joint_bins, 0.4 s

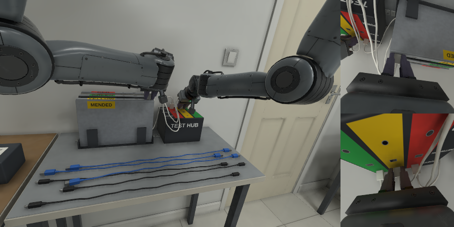R joints 7 -5 -9 74 11 -36 -3, 616 -163 151, 72 0 -69, 0 100 1, 19. L joints 16 14 -64 95 46 -61 21, 512 31 231, 72 0 -69, -1 100 -1, 19. Torso joints 642. Base. Camera -143 156 405, 89 -30 -35, -29 -95 10

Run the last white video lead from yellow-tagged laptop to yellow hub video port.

129 128 128 130 128 125 127 0 130 128 129 130 128 125 126 0 127 128 128 128
